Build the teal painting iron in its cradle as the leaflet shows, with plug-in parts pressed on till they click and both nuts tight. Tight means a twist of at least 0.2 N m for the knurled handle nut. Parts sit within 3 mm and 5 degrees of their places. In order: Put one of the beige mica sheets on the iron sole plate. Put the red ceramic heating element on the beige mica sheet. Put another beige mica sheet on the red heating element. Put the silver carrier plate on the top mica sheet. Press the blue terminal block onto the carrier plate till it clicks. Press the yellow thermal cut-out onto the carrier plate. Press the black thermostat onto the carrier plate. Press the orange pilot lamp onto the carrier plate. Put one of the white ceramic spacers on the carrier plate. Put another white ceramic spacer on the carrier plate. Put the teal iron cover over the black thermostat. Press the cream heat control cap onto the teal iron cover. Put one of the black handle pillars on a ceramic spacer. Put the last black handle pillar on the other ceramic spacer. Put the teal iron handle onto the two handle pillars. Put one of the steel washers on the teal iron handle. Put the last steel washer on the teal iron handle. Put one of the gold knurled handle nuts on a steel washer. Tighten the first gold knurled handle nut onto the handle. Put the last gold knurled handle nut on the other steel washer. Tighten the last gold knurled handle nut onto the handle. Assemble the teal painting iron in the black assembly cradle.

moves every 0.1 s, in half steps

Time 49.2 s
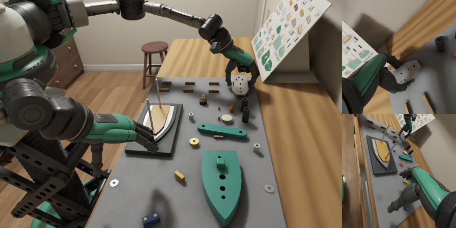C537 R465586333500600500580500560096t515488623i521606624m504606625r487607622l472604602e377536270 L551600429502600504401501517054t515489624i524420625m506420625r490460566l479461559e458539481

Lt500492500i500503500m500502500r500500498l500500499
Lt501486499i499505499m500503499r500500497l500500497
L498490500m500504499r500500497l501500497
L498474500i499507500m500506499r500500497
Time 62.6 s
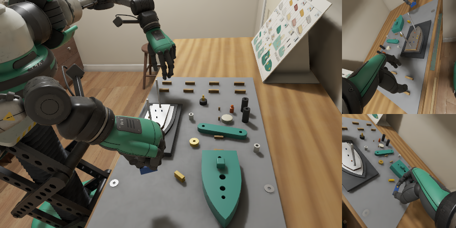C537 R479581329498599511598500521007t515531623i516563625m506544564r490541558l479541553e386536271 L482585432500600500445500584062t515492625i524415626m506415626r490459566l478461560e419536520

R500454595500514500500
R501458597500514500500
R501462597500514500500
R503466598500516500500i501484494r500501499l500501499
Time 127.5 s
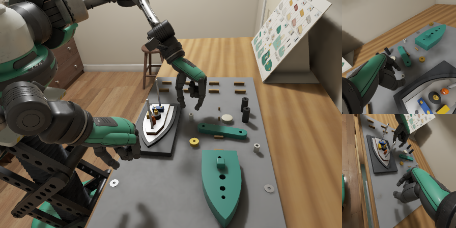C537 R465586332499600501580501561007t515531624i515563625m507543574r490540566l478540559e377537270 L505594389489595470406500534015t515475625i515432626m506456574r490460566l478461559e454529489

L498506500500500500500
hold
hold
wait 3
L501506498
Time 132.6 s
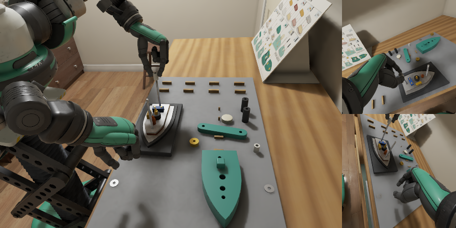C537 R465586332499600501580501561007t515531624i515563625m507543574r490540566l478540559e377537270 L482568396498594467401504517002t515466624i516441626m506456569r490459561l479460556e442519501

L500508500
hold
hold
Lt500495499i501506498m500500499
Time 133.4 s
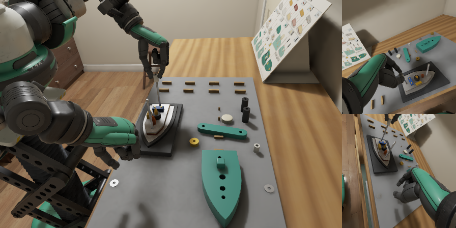C537 R465586332499600501580500561007t515531624i515563625m507543574r490540566l478540559e377537270 L482570396498594467401504517003t515467625i516442626m507456569r490459561l479460556e443520501

L498552500500500502500e508516498
L500558500e511518493
L500562500e511518495
L500558500
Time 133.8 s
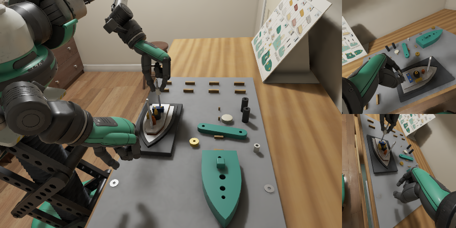C537 R465586332499600501580501561007t515531624i515563625m507543574r490540566l478540559e377538270 L482582397497594467401503517003t515467625i516442626m507456568r490459561l479460556e445523500

L498550500
L498536500
L498526500
L500518500
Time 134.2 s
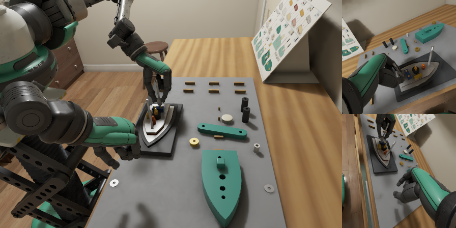C537 R465586332499600501580501561007t515531624i515563625m507543574r490540566l478540559e377538270 L482590397497594467401503517003t515467625i516442626m507456568r490459561l479460556e446527499

L500510500
hold
hold
hold
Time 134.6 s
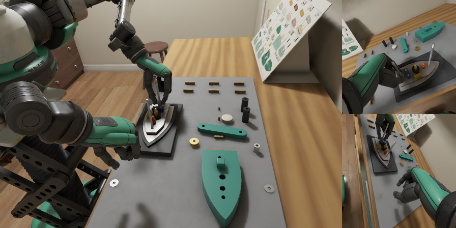C537 R465586332499600501580501561007t515531624i515563625m507543574r490540566l478540559e377538270 L482592396497594467401503517003t515467625i516442626m507456568r490459561l479460556e446528499

R517486504502506501500t500495500i500505500 Lt500497499i500503499
R539476509505512503500 Lt500501500i500501500
R570476516507522504500 L500498500i500499500
R592484523508528506500e589490518 L500496500t500502500i500499500
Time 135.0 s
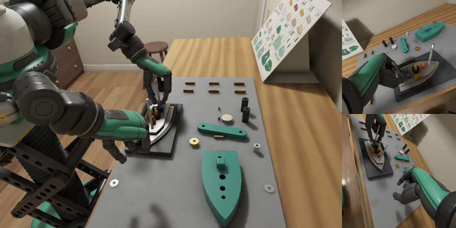C537 R473583333497600504584500554014t515527624i515567625m507543574r490540566l478540559e384538271 L482592396497594467401503517004t515468625i516441626m507456568r490459561l479460556e446528499

R607492525509530504500 L500484502500504500500t500502500i500498500
R611498526511532503500 L502472508502508500500t500503500i500497500
R609504525511532503500 L501470520508518498500t500504500i499494500m500500502r500500502l500500501
R609506525511532502500 L502472534512526497500r500501503l500501502
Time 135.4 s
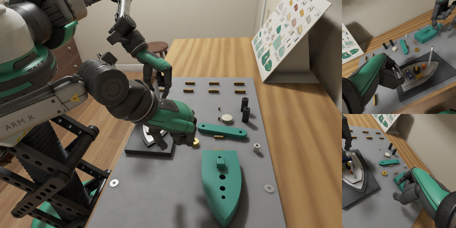C537 R495582339494599513594501534014t515526624i515568625m507543574r490540566l478540559e404537278 L482587398496595470403503523009t515471625i516437626m507456569r490459561l479460556e444526501

R609508525513534501500e580502549 L502478543514532497500m500500502l500501503
R609512527513534501500e577502555 L503482547514532497500m500500502r500500502
R609514525512532499500e574504560 L502484549512534497500m500500502r500500502
R607522525512532497500 L502488549511534495500m500500502l500500501
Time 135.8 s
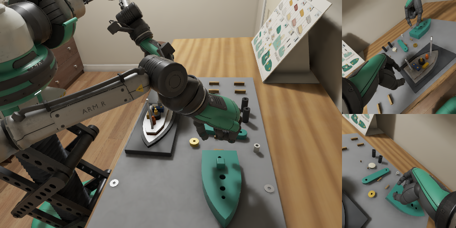C537 R518585345496597522599501512014t515526624i515568625m507543574r490540566l478540559e421537289 L482583408492598480411502545012t515472625i515434626m507456572r491459565l479461559e436525509

R607524523512534497500 L502490549513534493500m500500502
R602528522510532498500 L502490549513534493500
R585532519510528498500 L502492551513534493500
R565536515507524496500 L502496551511534493500
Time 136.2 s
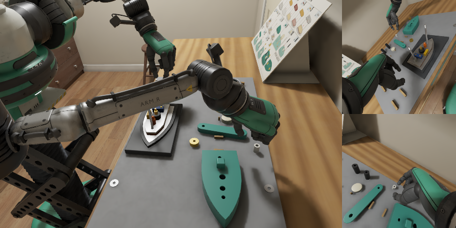C537 R538590350502595530600501490014t515526624i515568625m507543574r490540566l478540559e434541305 L482582419494599491424501565012t515472625i515434626m507456573r491460566l479461559e428528515

R539534507505516497500 L500498549510532491500
R515530503501508498500 L499502546510530491500
R504518499 L499506537508526492500
L500512527507522494500
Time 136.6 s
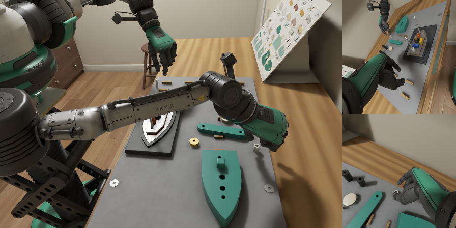C537 R543596351505594532599500483014t515526624i515568625m507543574r490540566l478540559e437544310 L482582429498600498440500580012t515472625i515434626m507456573r491460566l479461559e422532518

L500516516505514497500
L499518506
L500512502
R498500499 L500506500
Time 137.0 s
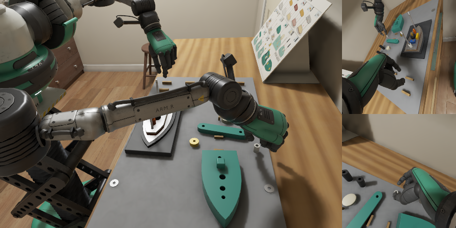C537 R544596351505595532599500483014t515526624i515568625m507543574r490540566l478540559e437544310 L483586431500600501445499584012t515472625i515434626m507456573r491460566l479461559e421533519

L498500500500500498500
hold
hold
hold
hold
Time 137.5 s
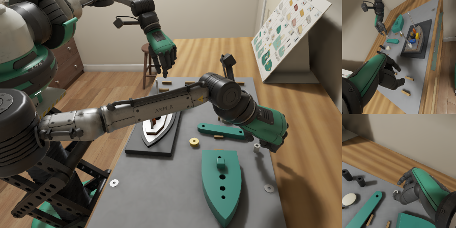C537 R543596351506595532599500483014t515526624i515568625m507543574r490540566l478540559e437544310 L482586431500600500445500584012t515472625i515434626m507456573r491460566l479461559e420533519

R498506499
R495514497
R495522497e497502497
R496522499
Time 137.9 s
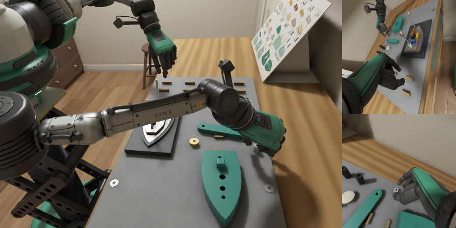C537 R543600350505595532599500483014t515526624i515568625m507543574r490540566l478540559e436545309 L483586431500600500445500584012t515472625i515434626m507456573r491460566l479461559e420533519

R498516499
R500512498 L500500500
R502506500
hold
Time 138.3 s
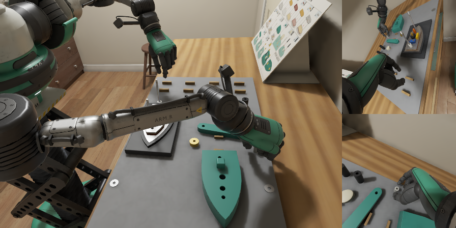C537 R542602350505595532599500483014t515526624i515568625m507543574r490540566l478540559e436546310 L483586431500600500445500584012t515472625i515434626m507456573r491460566l479461559e420533519

hold
R498498500
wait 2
Rt500503500i500497500
Rt500505500i500495500
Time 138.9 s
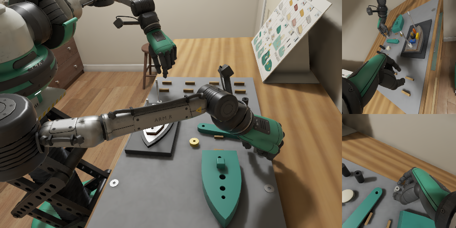C537 R542602350505595532599500483014t515527624i515567625m507543574r490540566l478540559e436546309 L483586431500600500445500584012t515472625i515434626m507456573r491460566l479461559e420533519

hold
Rt500504500i500495500
Rt500504500i500495500
Ri500495500
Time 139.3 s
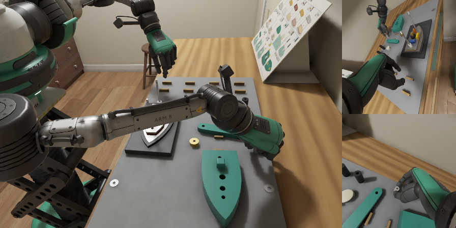C537 R542602350505595532599500483005t515532624i515561626m507543574r490540566l478540559e436546309 L483586431500600500445500584012t515472625i515434626m507456573r491460566l479461559e420533519

Rt500504500i501495500
Rt500501500i500498500
Rt501504499i501496499m500500498r500500499l501500499
Rm500500497r500500497l501500498
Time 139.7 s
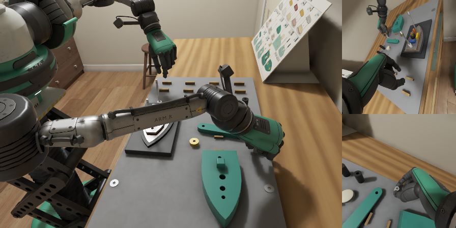C537 R542602350505595532599500483003t515533625i516559626m507543574r490540566l479540559e436546309 L483586431500600500445500584012t515472625i515434626m507456573r491460566l479461559e420533519

R500496500t501506498i501494498
R500482500m500500497r500500497l500500497
R496464501t500505499r500501498
R481446505m500500498
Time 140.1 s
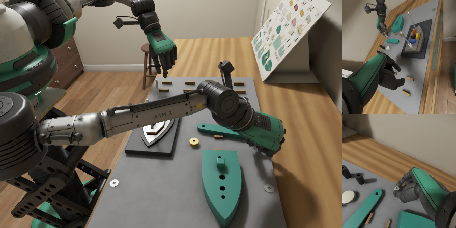C537 R542599350506595532599500483002t515533624i516558626m507544570r490540562l479540556e436545309 L483586431500600500445500584012t515472625i515434626m507456573r491460566l479461559e420533519

R461438509
R442436514
R427440520e462466445
R417444524e461466448
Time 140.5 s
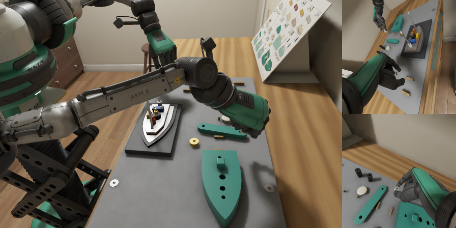C537 R532586353506595532598499483002t514533625i516558626m507544569r490541562l479540556e430538299 L483586431500600500445500584012t515472625i515434626m507456573r491460566l479461559e420533519

R413450525e460472452
R412454526e461478458
R412456526e462478464
R410458526e463480468
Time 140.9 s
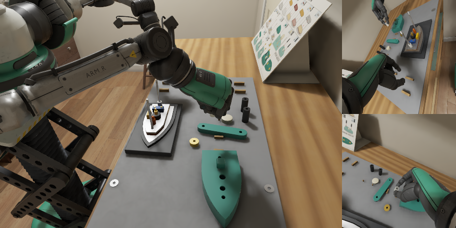C537 R514576359507594532598499483002t514533625i516558626m507544569r490541562l479540556e422533290 L483586431500600500445500584012t515472625i515434626m507456573r491460566l479461559e420533519

R410460526503498503500e467480473
R408462527
R408464527500498502500
R408470529t502505499i500496499r500500499
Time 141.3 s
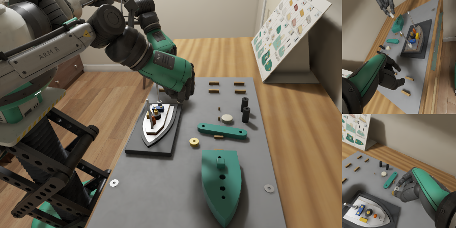C537 R495568364506594533599499483002t514533625i516558626m507544569r490541562l479540556e415530284 L483586431500600500445500584012t515472625i515434626m507456573r491460566l479461559e420533519

R410476528
R421490523
R438504517e486494493
R464516511e493498498
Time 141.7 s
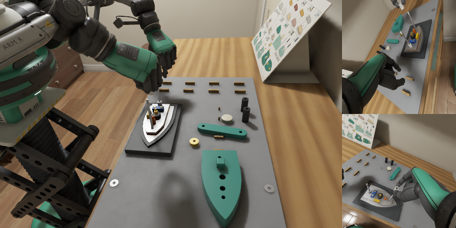C537 R479565369506594533599499483002t515534625i516559626m507544569r490541561l479540556e410528282 L482586431500600500445500584012t515472625i515434626m507456573r491460566l479461559e420533519

R485520506e498502499
hold
R500504500
R500500500
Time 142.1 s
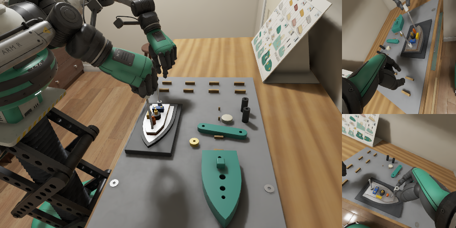C537 R477568370505594533599500484002t515534625i516559626m507543569r490541561l479540556e410529281 L483586431500600500445500584012t515472625i515434626m507456573r491460566l479461559e420533519

hold
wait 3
R498502499501500498500
R498506499503500495500
R498510499
